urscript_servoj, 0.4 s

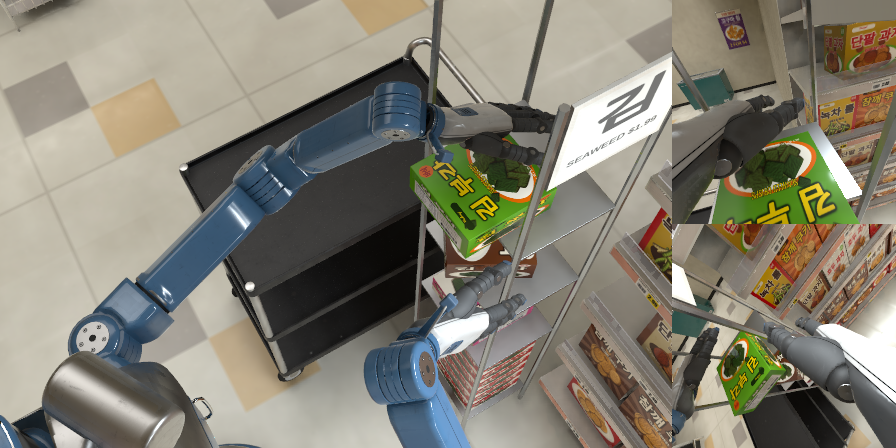R joints 101 33 -43 107 -99 100 -30, 662 -43 1520, 34 88 -33, 63 -47 -61, 70, tips 98 124 123, 49 207 132, 8 223 139, -32 210 132, -70 176 117. L joints 96 19 -40 74 55 -96 53, 874 77 1451, 15 -41 -90, -99 -9 -12, 63, tips 98 -125 123, 48 -202 139, 8 -217 146, -32 -203 141, -69 -171 122. Torso joints 342. Camera 308 -475 2728, 18 43 -88, 87 -49 -6
servoj([1.7715, 0.5839, -0.7460, 1.8734, -1.7282, 1.7424, -0.5223]) # right
rq_move(125) # right
set_thumb([0.098, 0.124, 0.123]) # right
set_index([0.049, 0.207, 0.132]) # right
set_middle([0.008, 0.223, 0.139]) # right
set_ring([-0.032, 0.210, 0.132]) # right
set_little([-0.070, 0.176, 0.117]) # right
servoj([1.6815, 0.3295, -0.6934, 1.3000, 0.9645, -1.6776, 0.9192]) # left
rq_move(137) # left
set_thumb([0.098, -0.125, 0.123]) # left
set_index([0.048, -0.202, 0.139]) # left
set_middle([0.008, -0.217, 0.146]) # left
set_ring([-0.032, -0.203, 0.141]) # left
set_little([-0.069, -0.171, 0.122]) # left
set_torso([0.342])

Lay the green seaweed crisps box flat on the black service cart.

servoj([1.7787, 0.5604, -0.7619, 1.8664, -1.7502, 1.7348, -0.5151]) # right
set_thumb([0.098, 0.125, 0.123]) # right
set_middle([0.008, 0.223, 0.138]) # right
set_ring([-0.032, 0.210, 0.133]) # right
set_little([-0.070, 0.176, 0.116]) # right
servoj([1.6799, 0.3237, -0.6287, 1.3867, 0.9344, -1.7798, 1.2564]) # left
rq_move(126) # left
set_index([0.048, -0.208, 0.132]) # left
set_middle([0.008, -0.224, 0.139]) # left
set_ring([-0.033, -0.210, 0.132]) # left
set_little([-0.070, -0.176, 0.116]) # left
set_torso([0.341])
